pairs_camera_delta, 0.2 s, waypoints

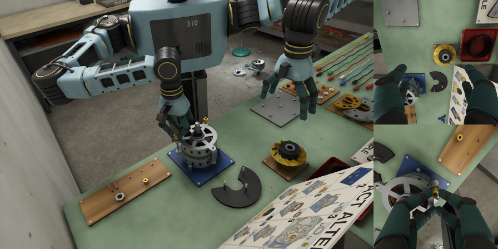R -27 18 735, 9 75 65, -94 -16 31, 6, tips 19 -12 130, 19 10 131, -19 5 128, -19 -4 128. L 265 -61 639, 9 75 65, 58 49 -65, 108, tips 19 62 132, 19 -62 131, -19 -62 131, -19 63 131. Base. Camera 611, -9 -76 -65

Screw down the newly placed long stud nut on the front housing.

R: position x=-1 y=-1 z=-1 rotation rx=-0.3 ry=-3.4 rz=-2.9 grip=+1 thumb thumb_x=+0 thumb_y=-2 thumb_z=+0 index index_x=+0 index_y=+2 index_z=+0 middle middle_x=+0 middle_y=+2 middle_z=+0 ring ring_x=+0 ring_y=-2 ring_z=+0 | L: position x=+1 y=+0 z=+0 rotation rx=+0.0 ry=+0.0 rz=+0.1 grip=+1 thumb thumb_x=+0 thumb_y=+0 thumb_z=+0 index index_x=+0 index_y=+0 index_z=+0 middle middle_x=+0 middle_y=-1 middle_z=+1 ring ring_x=+0 ring_y=+0 ring_z=+0 | base forward=+0 left=+0 turn_left=+0.0
